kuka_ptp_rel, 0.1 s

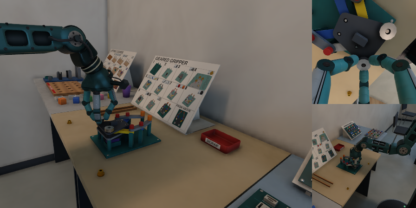R joints -1 8 85 -8 -53 -168, 501 -5 86, 1 -1 -100, -99 15 -1, 22, tips 0 -20 153, 17 10 152, -16 9 152. Torso joints 833. Base. Camera 203 -489 318, 73 61 -31, 66 -75 7

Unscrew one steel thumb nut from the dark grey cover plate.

PTP_REL {A1 0.00, A2 -0.06, A3 0.40, A4 0.02, A5 -0.33, A6 -0.05}
GRIP(23.9)
SET_index({index_x 0.3, index_y 1.2, index_z 0.4})
SET_middle({middle_x -0.6, middle_y 1.3, middle_z 0.4})
